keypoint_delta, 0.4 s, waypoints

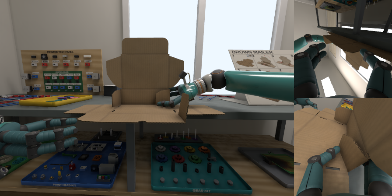R 53 78 454, -92 38 10, -4 -34 94, 26, tips 0 -16 144, 12 31 148, -12 23 147. L -182 106 252, 85 3 52, -52 1 85, 86, tips 0 53 145, 12 -50 146, -12 -51 147. Base. Head 2 8. Camera 897, 0 14 99, 100 0 0

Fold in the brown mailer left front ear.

R500511501502498514502509485t500499501i500492499m500495499 L535501507503503499503500488t500500500i500500500m500500500 B500500500 E500500
